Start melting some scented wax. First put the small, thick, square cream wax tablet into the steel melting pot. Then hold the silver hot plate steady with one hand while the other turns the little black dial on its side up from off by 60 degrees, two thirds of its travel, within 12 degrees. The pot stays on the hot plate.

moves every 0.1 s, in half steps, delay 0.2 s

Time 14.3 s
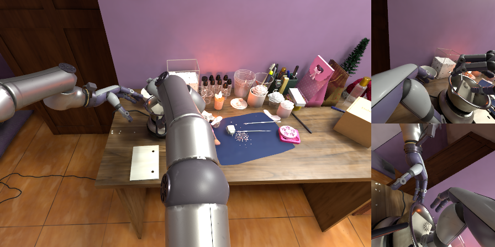C545 R478622401497582557432456559068t516509637i526593638m506593638r489529580 L454632401576565492490500401106t517512636i528385637m505384638r482384634

R500492498
R501476494
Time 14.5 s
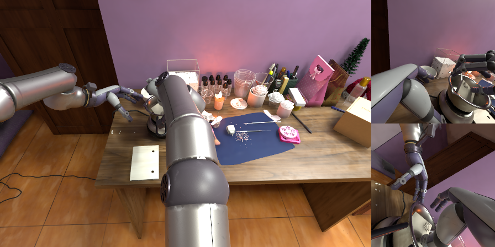C545 R478622401497582557432456559068t516509637i526594638m506593638r489530585 L454632401576565492490500401106t517512636i528385637m506384638r482384634

R503454487498500500500r500500501 L506504501
R506436480497500503500 L515512501
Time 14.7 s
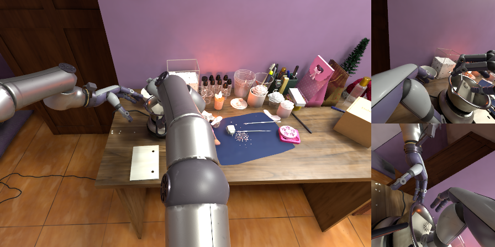C545 R478621401497582557432456559067t516510637i526594638m505593638r489530587 L454632401576565492490500401106t517512636i528385637m505384638r482384634

R525440476491500504500 L522518499
R555456473483502508500 L526524498500500498500
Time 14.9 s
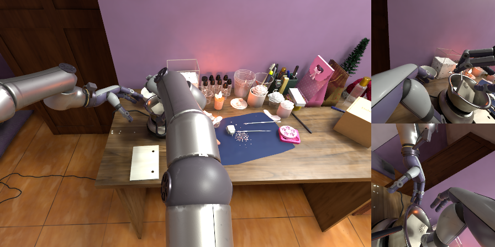C545 R479615399496582557432457559067t516510637i526594638m506593638r489530588 L454633401576565492490500401106t517512636i528385637m505384638r482384634

R578480472474504514500 L531526499
R588494472471502515500 L529526500
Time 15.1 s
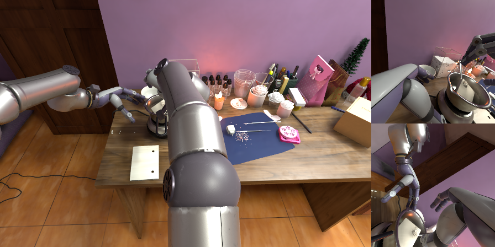C545 R482609396495585553433458561067t516510637i526594638m505593638r489530588 L457635401576565492490500401106t517512636i528385637m506384638r482384634

R592508473471502515500 L528526498
R594516472471502515500 L526526498
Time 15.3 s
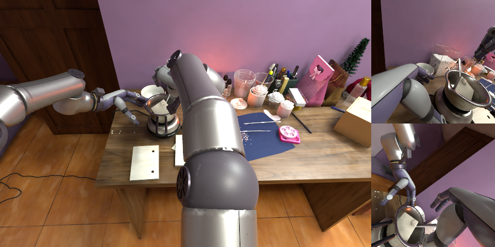C545 R491607393491589544436460566067t516510637i526594638m505593638r489530588 L460638401576564492490500401106t517512636i528385637m506384638r482384634

R586530472474502514500 L524522499
R572548473483502508500 L518516500
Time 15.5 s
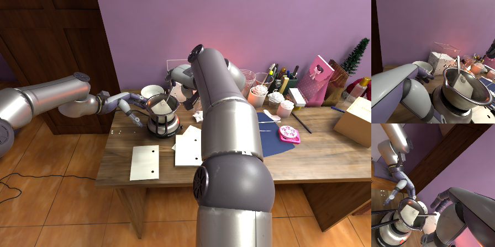C545 R499608390487592537438463569067t516510637i526594638m506593638r489530588 L463640401576564492490500401106t517512636i528385637m506384638r482384634

R558560476491500504500 L514512499
R548568479 L512512499
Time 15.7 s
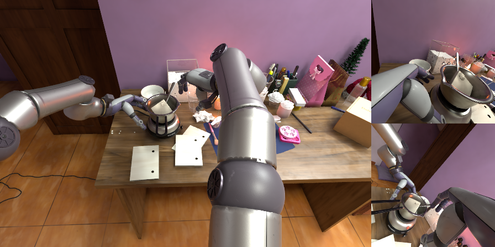C545 R508611387482594528440467573067t516510637i526594638m506593638r489530588 L465643401576564492490500401106t517512636i528385637m505384638r482384634

R537562483 L512512499
R524544488 L512510499
